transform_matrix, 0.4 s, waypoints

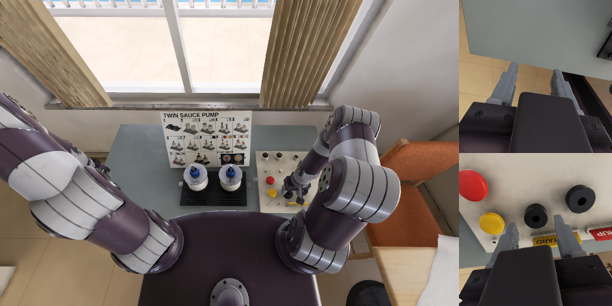R 306 -282 52, 0 0 -100, 1 -100 0, 58. L 274 466 214, -1 -1 -100, 2 -100 1, 54. Base. Head 0 58. Camera 11 1 865, 53 0 -85, 0 -100 0
right matrix: 1.000 0.006 -0.004 0.306 0.006 -1.000 -0.001 -0.282 -0.004 0.001 -1.000 0.052; gripper: 0.058
left matrix: 1.000 0.024 -0.006 0.274 0.024 -1.000 -0.011 0.466 -0.006 0.011 -1.000 0.214; gripper: 0.054
base: 0.000 0.000 0.000
head: 0.001 1.014

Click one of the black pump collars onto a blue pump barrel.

right matrix: 1.000 0.005 -0.003 0.308 0.005 -1.000 -0.002 -0.284 -0.003 0.002 -1.000 0.015
left matrix: 1.000 0.024 -0.005 0.274 0.024 -1.000 -0.011 0.466 -0.006 0.011 -1.000 0.214
